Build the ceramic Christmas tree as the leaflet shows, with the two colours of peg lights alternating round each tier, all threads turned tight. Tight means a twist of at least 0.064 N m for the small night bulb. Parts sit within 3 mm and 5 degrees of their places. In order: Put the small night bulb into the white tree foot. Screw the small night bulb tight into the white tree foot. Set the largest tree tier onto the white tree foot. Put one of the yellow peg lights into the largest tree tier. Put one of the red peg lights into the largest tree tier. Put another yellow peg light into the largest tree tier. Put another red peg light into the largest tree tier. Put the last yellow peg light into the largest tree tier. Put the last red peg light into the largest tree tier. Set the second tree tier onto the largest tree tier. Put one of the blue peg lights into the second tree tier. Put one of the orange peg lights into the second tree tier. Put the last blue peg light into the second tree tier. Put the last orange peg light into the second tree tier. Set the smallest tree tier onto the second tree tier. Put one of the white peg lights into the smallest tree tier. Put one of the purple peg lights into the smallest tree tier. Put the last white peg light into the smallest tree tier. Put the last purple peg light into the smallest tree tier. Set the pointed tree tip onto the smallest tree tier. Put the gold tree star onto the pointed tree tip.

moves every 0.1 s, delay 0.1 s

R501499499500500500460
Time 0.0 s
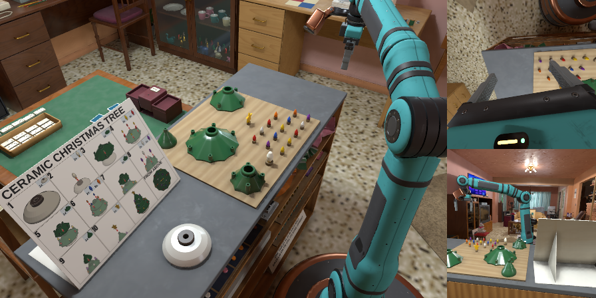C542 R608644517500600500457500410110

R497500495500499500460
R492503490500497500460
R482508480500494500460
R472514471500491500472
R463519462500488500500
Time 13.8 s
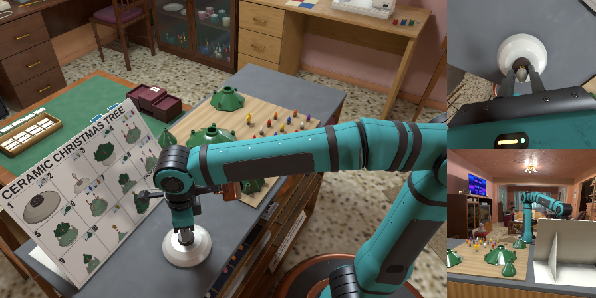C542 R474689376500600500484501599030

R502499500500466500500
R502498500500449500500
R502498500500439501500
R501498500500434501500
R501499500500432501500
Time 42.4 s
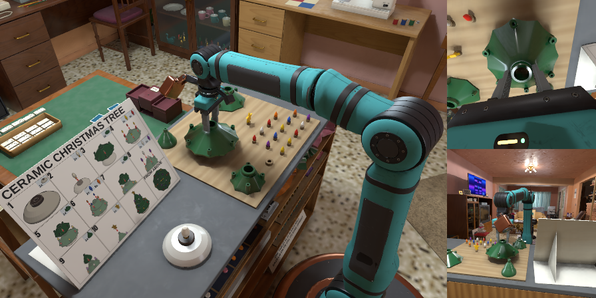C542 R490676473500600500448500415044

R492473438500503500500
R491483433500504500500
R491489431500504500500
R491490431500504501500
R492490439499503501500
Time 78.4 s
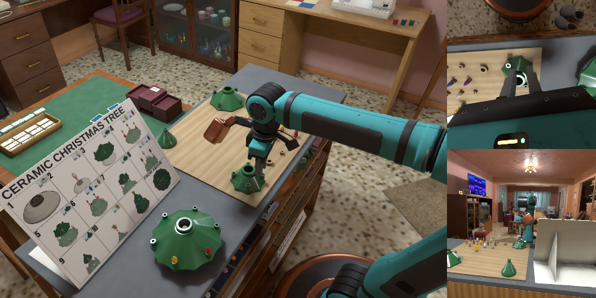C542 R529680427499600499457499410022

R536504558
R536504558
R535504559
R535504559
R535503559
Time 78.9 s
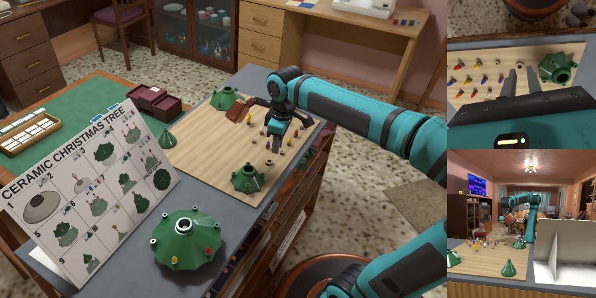C542 R543682450499600499457499410022

R534504556
R532506552
R525513541
R518520529
R510520516
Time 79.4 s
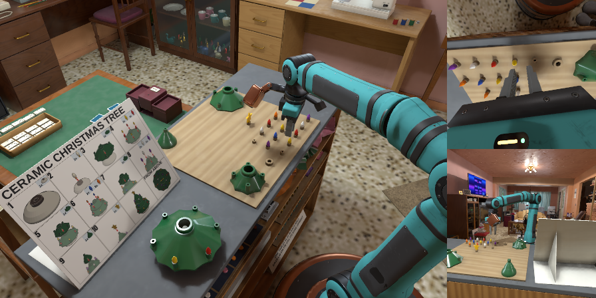C542 R557685471499600499457499410022

R505516507
R502509501
hold
R500500499
hold
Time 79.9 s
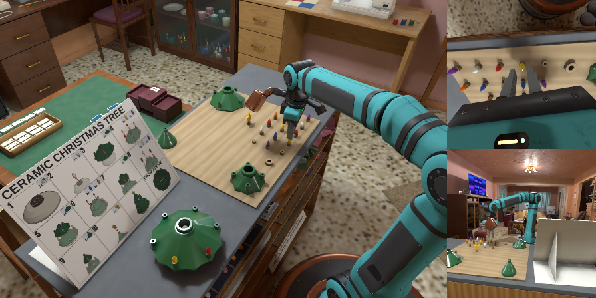C542 R558691474500600500457500410022

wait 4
R500499498
hold
hold
hold
R501503499
R501507499
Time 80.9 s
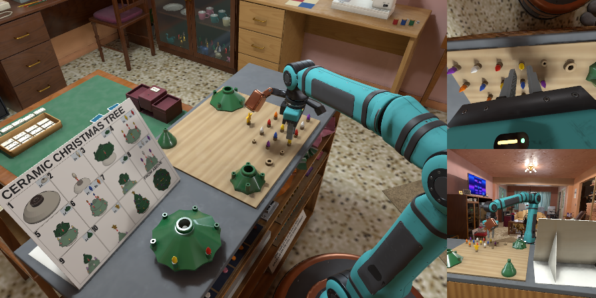C542 R558691474500600500457500410022

R501513499
R501515499
R500514499
R500510499
hold
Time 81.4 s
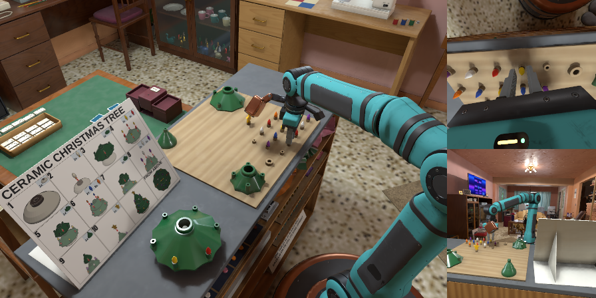C542 R558697474500600500457500410022

hold
hold
R501499499500500500487
hold
hold
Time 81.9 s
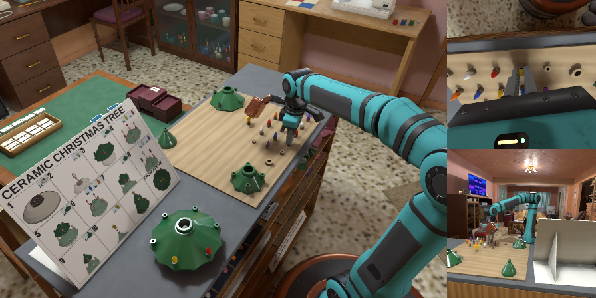C542 R558698474500600500457500410011

R500499499500500500497
R500499499500500500497
R500499499500500500497
R501499499500500500497
R501499499500500500497
R501499499500500500497
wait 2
R500492499
R500482499
R497465495
R493454488
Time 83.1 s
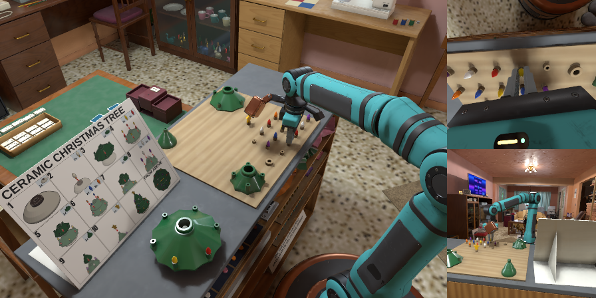C542 R558694474500600500457500410011

R484453473
R475461460
R468475449
R464486445
R463494442
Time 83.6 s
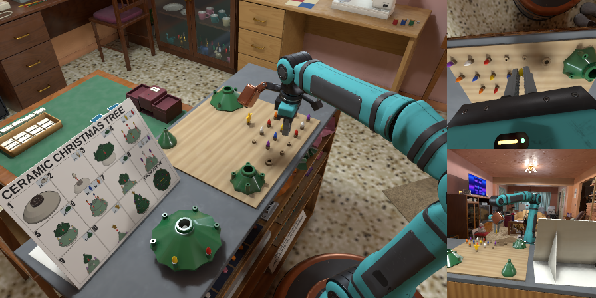C542 R549678460501600500457500410011

R462496441
R462497441
R462496441
R462497442
R463497441
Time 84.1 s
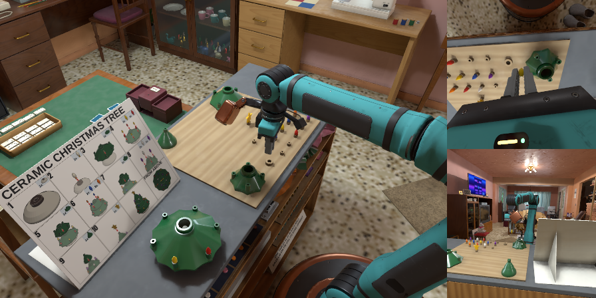C542 R533677438501600500457501410011

R463497441
R462497441
R462497441
R462497441
R462496441
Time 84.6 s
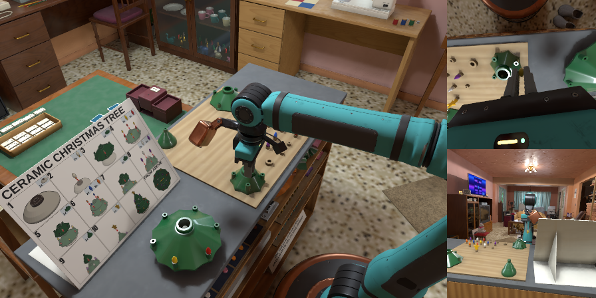C542 R514675411501600501457501410011

R462497442
R464499444
R467503448499500501500
R475513460
R482521473
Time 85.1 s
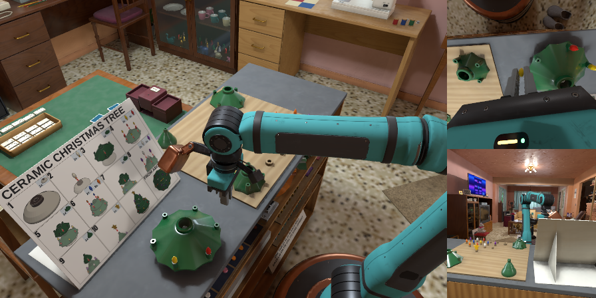C542 R498675387501600501457501410011

R491523486
R497518493
R500510498
R501504499
hold
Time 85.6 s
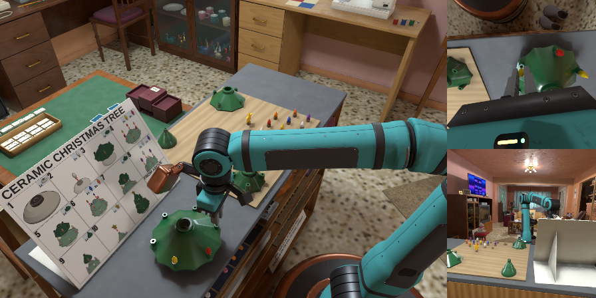C542 R494683382500600500457500410011

hold
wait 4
R501499501
hold
hold
hold
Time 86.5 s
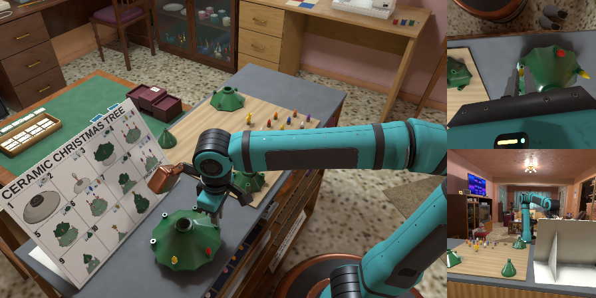C542 R494683383500600500457500410011

R501502499
R501506499
R501508499
R501508499
R501507500
R501506500
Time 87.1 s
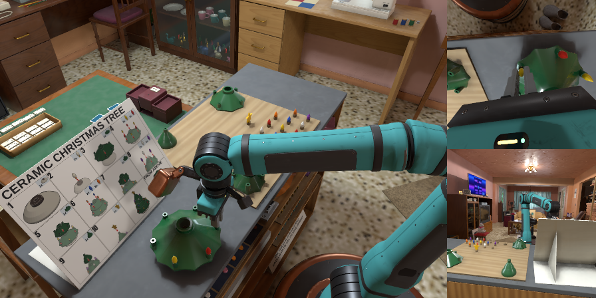C542 R494686382500600500457500410011

R501504500
hold
hold
hold
R501499500500500500511
hold
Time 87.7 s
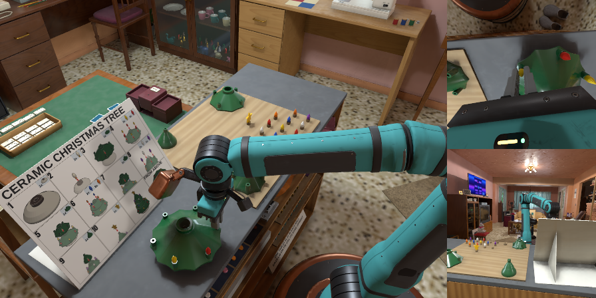C542 R494687382500600500457500410015

hold
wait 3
R501492499
R501483500
R503472504
R508467511
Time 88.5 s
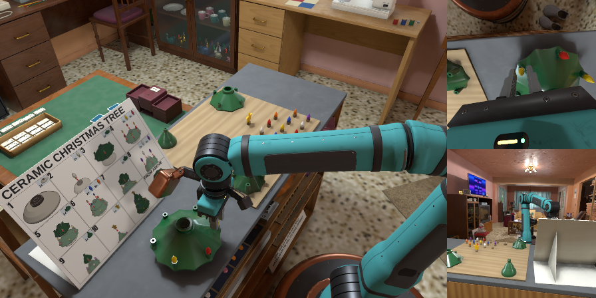C542 R494685382500600500457500410022

R517474525
R527485538500499500500
R534496549
R538501554
R539503557501499500500
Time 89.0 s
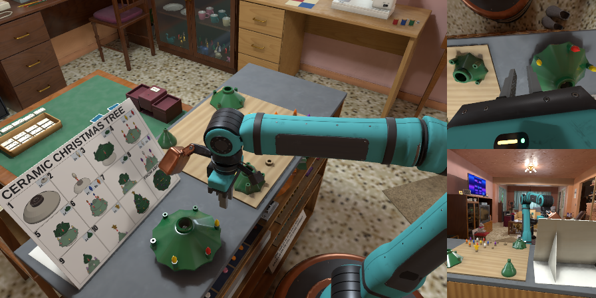C542 R502676394500600499458499409022

R539504558
R540504558
R540504559
R540504559
R540504558501499499500
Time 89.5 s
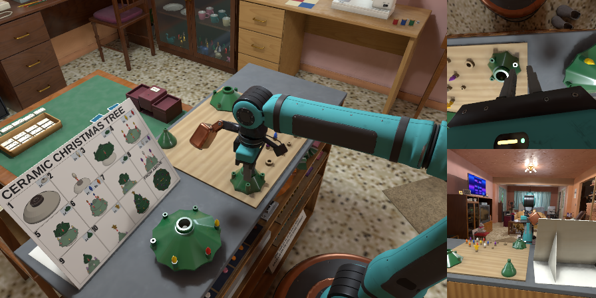C542 R521678421499600499459499409022

R540504558
R540504558
R540504559
R540504558501499499500
R540504558
